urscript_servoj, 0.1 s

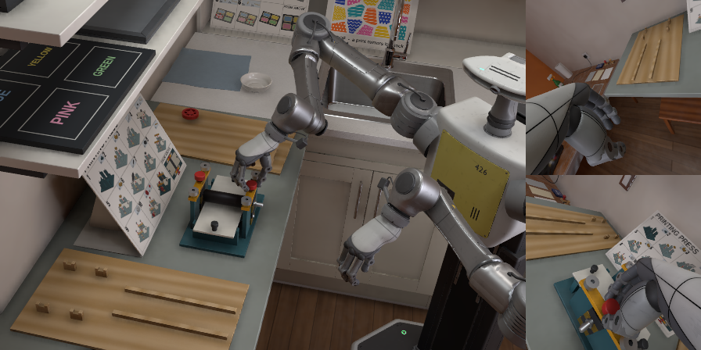R joints 90 97 -94 142 56 -68 91, 534 -360 150, 0 1 -100, 96 -29 0, 20, tips 15 32 134, 27 68 135, 6 69 135, -12 46 60. L joints 83 50 -64 140 62 -101 101, 526 58 183, 0 -1 -100, -100 2 0, 30, tips 15 -28 134, 25 -74 135, 7 -73 135, -11 -74 131. Torso joints 728. Base. Camera 1345 787 1235, -48 -64 -60, -83 56 6
servoj([1.5714, 1.6997, -1.6474, 2.4783, 0.9701, -1.1857, 1.5906]) # right
rq_move(205) # right
set_thumb([0.015, 0.032, 0.134]) # right
set_index([0.027, 0.068, 0.135]) # right
set_middle([0.006, 0.069, 0.135]) # right
set_ring([-0.012, 0.046, 0.060]) # right
servoj([1.4427, 0.8708, -1.1124, 2.4363, 1.0744, -1.7618, 1.7619]) # left
rq_move(182) # left
set_thumb([0.015, -0.028, 0.134]) # left
set_index([0.025, -0.074, 0.135]) # left
set_middle([0.007, -0.073, 0.135]) # left
set_ring([-0.011, -0.074, 0.131]) # left
set_torso([0.728])
set_base([0.000, 0.000, 0.0000])

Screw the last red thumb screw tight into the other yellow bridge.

servoj([1.5761, 1.6666, -1.6412, 2.4831, 0.9742, -1.2790, 1.6981]) # right
rq_move(242) # right
set_thumb([0.017, 0.060, 0.123]) # right
set_index([0.024, 0.055, 0.130]) # right
set_middle([0.006, 0.056, 0.130]) # right
servoj([1.4427, 0.8704, -1.1126, 2.4355, 1.0743, -1.7617, 1.7616]) # left
set_base([0.000, 0.000, -0.0004])
